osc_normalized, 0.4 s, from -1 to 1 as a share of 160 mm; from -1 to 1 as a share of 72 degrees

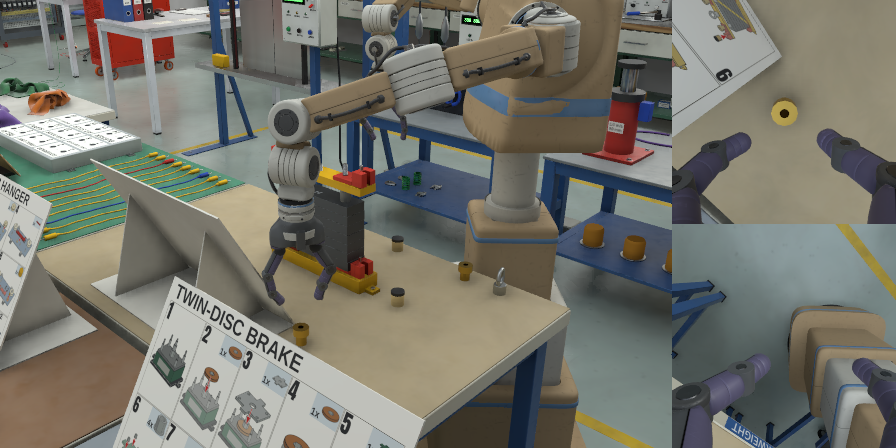R 303 -347 946, 0 0 -100, -100 0 0, 64, tips 0 -19 146, 0 62 147. L 446 453 900, 0 0 -100, -96 -28 0, 51, tips 0 34 146, 0 -34 147. Base. Camera 324 1530 1510, 5 -91 -40, -100 -5 -1

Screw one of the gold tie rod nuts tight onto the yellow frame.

[-0.001, 0.002, 0.001, 0.000, 0.000, 0.000, -0.02, 0.000, 0.000, 0.000, 0.000, 0.000, 0.000, 0.003, 0.008, -0.043, 0.001, 0.001, 0.016, 0.19, 0.000, 0.000, 0.000, 0.000, 0.000, 0.000, 0.000, 0.000, 0.000]
